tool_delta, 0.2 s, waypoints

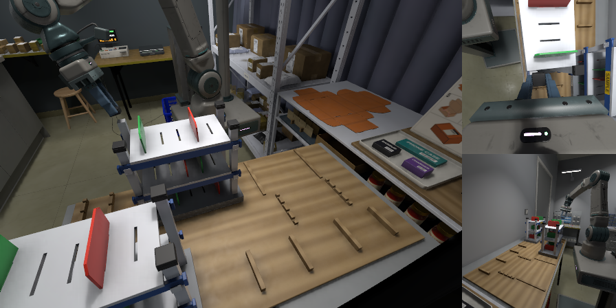R -307 247 495, 36 93 -4, 32 -16 -93, 26. Base. Camera 1420, -1 63 78, 100 1 0

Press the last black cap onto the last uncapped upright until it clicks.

R503486516498502500490 B500500500
